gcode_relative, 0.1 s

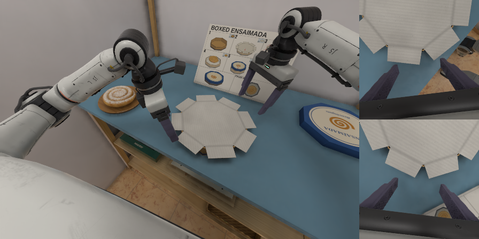R 623 -90 97, 6 3 -100, 73 68 6, 104. L 404 167 81, 12 -20 -97, -79 -61 3, 104. Base. Camera 144 29 434, 63 25 -74, 36 -93 0

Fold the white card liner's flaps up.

T1 G91 G1 X3.1 Y0.8 Z-4.4 A-0.3 B0.3 C0.7 S104.1
T2 G91 G1 X-5.9 Y-1.6 Z-0.9 A2.3 B1.7 C1.5 S103.8
